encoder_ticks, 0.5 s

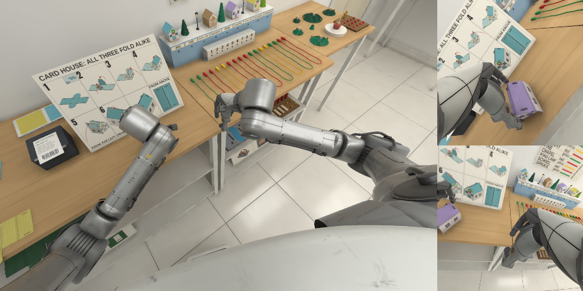R joints 25 45 -44 130 23 -79 72, 557 -157 929, 1 26 -96, 100 -1 0, 17, tips 16 27 122, 17 74 124, 7 47 80, -11 44 71. L joints 26 11 -41 106 -8 -98 46, 598 94 873, -1 16 -99, -100 -6 0, 66, tips 10 5 134, 16 -107 135, 7 -47 81, -11 -44 72. Torso joints 774. Base. Head -17 56. Camera 123 -22 1460, 53 -16 -83, -29 -96 0
2336,2565,1552,3525,2311,1154,2865,17,16,27,122,17,74,124,7,47,80,-11,44,71,2342,2179,1584,3255,1959,929,2566,66,10,5,134,16,-107,135,7,-47,81,-11,-44,72,774,0,0,2048,1853,2685

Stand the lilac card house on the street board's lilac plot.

2337,2564,1551,3525,2312,1152,2864,17,16,27,122,17,74,124,7,46,80,-11,44,71,2336,2186,1572,3240,1959,952,2581,66,9,5,134,16,-107,135,7,-47,81,-11,-44,72,774,0,0,2048,1853,2685
